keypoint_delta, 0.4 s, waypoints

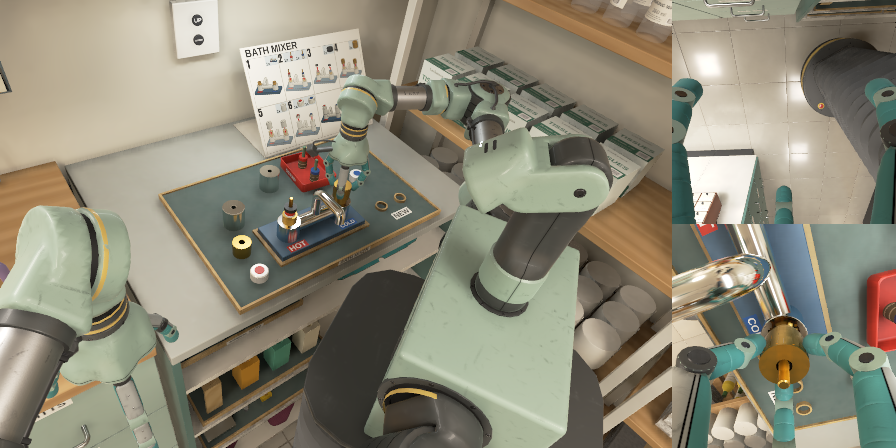R 116 696 847, 0 100 0, 19 0 98, 39, tips 0 -27 148, 24 14 148, -24 14 148. L -175 547 251, 0 100 0, 42 0 91, 142, tips 0 82 147, 71 -41 147, -71 -41 147. Base. Camera 818, 10 69 71, 99 -14 0

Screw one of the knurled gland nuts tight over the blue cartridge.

R501500501480500530516500470t500539474i455475460m544474460 L500500500 B500500500
